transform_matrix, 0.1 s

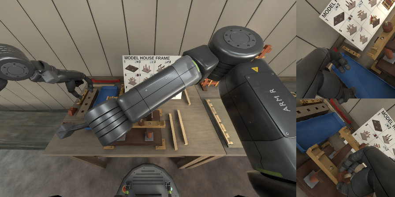R 301 114 978, 2 -3 -100, 97 26 1, 19, tips 15 28 125, 24 62 126, 6 62 126, -10 42 59, -22 41 53. L 426 293 1023, -1 0 -100, -91 42 1, 38, tips 15 -20 125, 24 -73 125, 7 -74 125, -10 -41 66, -21 -39 60. Base. Head 0 45. Camera 106 3 1348, 66 0 -75, 0 -100 0
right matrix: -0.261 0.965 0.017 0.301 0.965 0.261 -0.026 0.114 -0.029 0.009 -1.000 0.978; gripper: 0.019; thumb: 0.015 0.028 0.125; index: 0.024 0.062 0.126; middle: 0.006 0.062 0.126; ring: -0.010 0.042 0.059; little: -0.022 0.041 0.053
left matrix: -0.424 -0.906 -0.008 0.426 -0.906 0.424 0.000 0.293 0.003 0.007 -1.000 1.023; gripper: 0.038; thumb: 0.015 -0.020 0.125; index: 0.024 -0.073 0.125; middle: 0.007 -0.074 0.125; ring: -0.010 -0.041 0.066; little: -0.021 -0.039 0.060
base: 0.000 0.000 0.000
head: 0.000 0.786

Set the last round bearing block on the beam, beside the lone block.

right matrix: -0.261 0.965 0.016 0.301 0.965 0.261 -0.027 0.114 -0.030 0.009 -1.000 0.978; gripper: 0.004; thumb: 0.016 0.038 0.123; index: 0.024 0.057 0.124; middle: 0.007 0.058 0.124; ring: -0.010 0.042 0.058; little: -0.022 0.041 0.052
left matrix: -0.424 -0.906 -0.009 0.426 -0.906 0.424 0.000 0.293 0.003 0.008 -1.000 1.023; ring: -0.010 -0.040 0.065
head: -0.001 0.783
